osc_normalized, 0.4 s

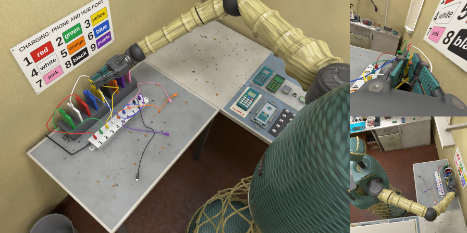R 877 -263 204, 45 89 -10, 89 -45 4, 12. Camera 382 350 1117, 11 -52 -84, -94 -32 7

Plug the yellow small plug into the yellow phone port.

[0.013, 0.003, -0.021, 0.000, 0.000, 0.001, 0.96]
